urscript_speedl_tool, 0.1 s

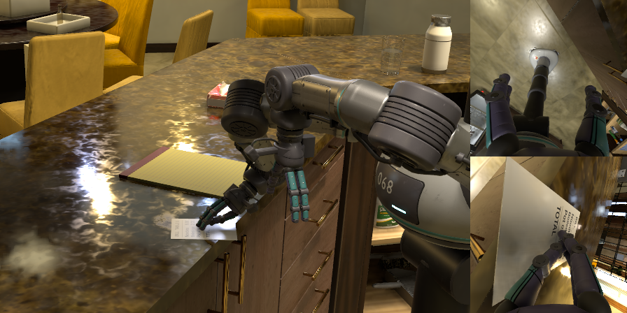R -20 681 1395, -68 63 -36, -56 -77 -29, 0, tips 0 18 92, 8 17 103, -8 17 103. L 93 460 1038, 0 100 0, -38 0 93, 83, tips 0 50 96, 8 -49 97, -8 -49 97. Camera 681, 2 35 93, 100 -5 0

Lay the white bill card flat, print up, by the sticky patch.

speedl(in_tool([-0.037, -0.090, -0.110, 0.00, 0.00, 0.00]), a=5) # right
rq_move(255) # right
set_thumb([0.000, -0.009, 0.005]) # right
set_index([0.000, 0.000, 0.000]) # right
set_middle([0.000, 0.000, 0.000]) # right
speedl(in_tool([0.000, 0.000, 0.000, 0.00, 0.00, 0.00]), a=5) # left
rq_move(0) # left
set_thumb([0.000, 0.000, 0.000]) # left
set_index([0.000, 0.000, 0.000]) # left
set_middle([0.000, 0.000, 0.000]) # left
